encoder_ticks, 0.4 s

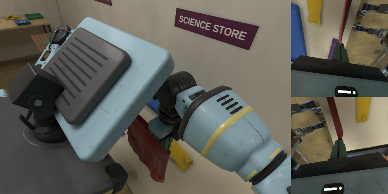R joints 152 38 -89 119 122 -95 -4, 376 -133 296, 0 0 -100, 100 -6 0, 2. L joints 154 31 -93 114 122 -92 -12, 390 98 295, 0 0 -100, -100 7 0, 2. Torso joints 361. Base. Camera 125 -311 714, 53 58 -62, 75 -66 2
3782,2478,1030,3399,3435,967,2003,2,3799,2401,993,3340,3436,999,1916,2,361,0,0,2048

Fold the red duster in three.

3779,2478,1028,3402,3432,969,2005,3,3797,2401,991,3344,3433,1002,1919,3,361,0,0,2048
